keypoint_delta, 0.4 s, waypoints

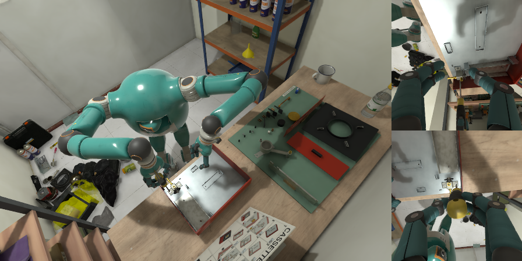R -246 767 282, 1 100 -6, -79 -3 -62, 22, tips 0 -21 144, 12 17 145, -12 19 146. L -98 830 380, -32 93 -16, 44 -1 -90, 46, tips 0 32 145, 12 -31 147, -12 -31 146. Base. Camera 972, -11 83 54, 99 13 0

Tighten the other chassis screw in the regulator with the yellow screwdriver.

R494499498477499509542500507t500537479i500470484m500471486 L500500500498499504502499496t500500500i500500500m500500500 B500500500
